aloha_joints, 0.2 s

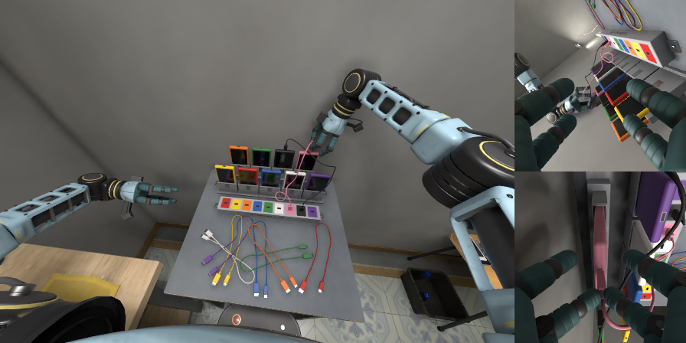R joints 92 19 -88 43 105 -87 -156, 624 -137 227, -1 28 -96, -100 -1 0, 37, tips 19 -27 131, 19 27 131, -19 9 129, -19 -6 127. L joints 13 76 -37 77 160 -83 -152, 405 333 151, 11 -97 -21, 58 23 -78, 43, tips 19 30 131, 19 -29 131, -19 -30 131, -19 30 131. Torso joints 742. Base. Camera 129 12 621, 66 8 -74, 13 -99 0
[0.229, 1.321, -0.649, 1.348, 2.801, -1.446, -2.647, 0.38, 0.019, 0.030, 0.131, 0.019, -0.029, 0.131, -0.019, -0.030, 0.131, -0.019, 0.030, 0.131, 1.610, 0.333, -1.539, 0.757, 1.825, -1.518, -2.730, 0.33, 0.019, -0.027, 0.131, 0.019, 0.027, 0.131, -0.019, 0.009, 0.129, -0.019, -0.006, 0.127, 0.742, 0.000, 0.000, 0.000]

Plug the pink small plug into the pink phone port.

[0.239, 1.312, -0.650, 1.339, 2.792, -1.449, -2.638, 0.39, 0.019, 0.030, 0.131, 0.019, -0.030, 0.131, -0.019, -0.030, 0.131, -0.019, 0.030, 0.132, 1.589, 0.313, -1.547, 0.725, 1.813, -1.504, -2.744, 0.34, 0.019, -0.026, 0.131, 0.019, 0.027, 0.131, -0.019, -0.012, 0.118, -0.019, 0.011, 0.118, 0.742, 0.000, 0.000, 0.000]
